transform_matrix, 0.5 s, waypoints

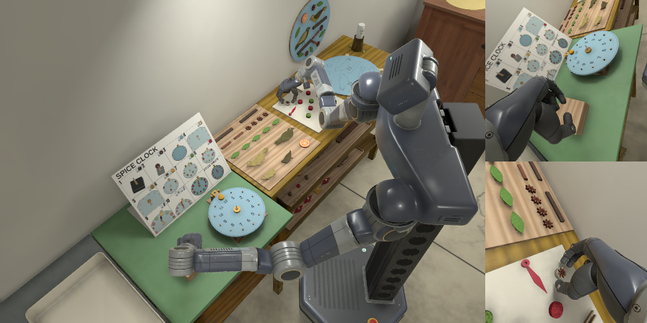R 339 -670 33, -1 0 -100, 100 -6 -1, 33, tips 15 23 124, 24 71 125, 6 71 125, -10 40 66, -21 39 60. L 616 218 157, 0 0 -100, -14 99 0, 9, tips 17 -30 106, 18 -64 108, 7 -44 74, -10 -40 66, -21 -39 60. Base. Camera 353 738 1296, 11 -62 -77, -99 -9 -7
right matrix: 0.060 0.998 -0.006 0.339 0.998 -0.060 0.000 -0.670 -0.001 -0.006 -1.000 0.033; gripper: 0.033; thumb: 0.015 0.023 0.124; index: 0.024 0.071 0.125; middle: 0.006 0.071 0.125; ring: -0.010 0.040 0.066; little: -0.021 0.039 0.060
left matrix: -0.989 -0.145 0.000 0.616 -0.145 0.989 0.003 0.218 0.000 0.003 -1.000 0.157; gripper: 0.009; thumb: 0.017 -0.030 0.106; index: 0.018 -0.064 0.108; middle: 0.007 -0.044 0.074; ring: -0.010 -0.040 0.066; little: -0.021 -0.039 0.060
base: 0.000 0.000 0.000

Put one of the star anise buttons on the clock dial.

right matrix: 0.059 0.998 -0.005 0.339 0.998 -0.059 -0.001 -0.671 -0.002 -0.005 -1.000 0.022; gripper: 0.029; thumb: 0.015 0.026 0.124; index: 0.024 0.068 0.125; middle: 0.006 0.068 0.125; ring: -0.010 0.040 0.065
left matrix: -0.989 -0.145 0.000 0.616 -0.145 0.989 0.002 0.218 0.000 0.002 -1.000 0.157; middle: 0.007 -0.044 0.073
